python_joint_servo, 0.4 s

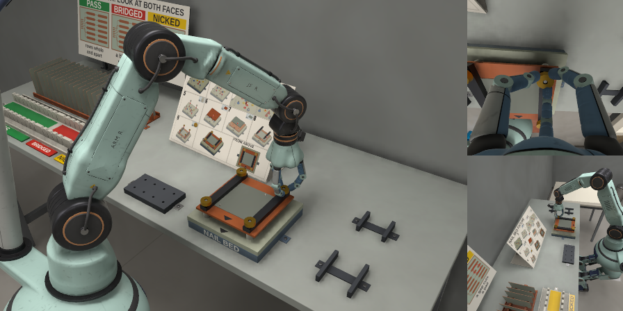R joints 28 20 99 6 52 85, 418 -230 97, -1 0 -100, -45 -89 1, 21, tips 0 -18 145, 18 5 145, -14 13 146. Torso joints 179. Base. Camera -411 -712 853, 65 51 -56, 60 -80 -4
arm.servo_j([0.492, 0.345, 1.725, 0.105, 0.911, 1.490])
arm.gripper.move(0.021)
arm.move_thumb(0.000, -0.018, 0.145)
arm.move_index(0.018, 0.005, 0.145)
arm.move_middle(-0.014, 0.013, 0.146)
torso.move(0.179)
base.move(0.000, 0.000, 0.000)

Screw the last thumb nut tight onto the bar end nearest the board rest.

arm.servo_j([0.494, 0.344, 1.724, 0.111, 0.914, 1.623])
arm.gripper.move(0.023)
arm.move_thumb(0.001, 0.008, 0.129)
arm.move_index(-0.025, 0.004, 0.117)
arm.move_middle(0.014, -0.023, 0.115)
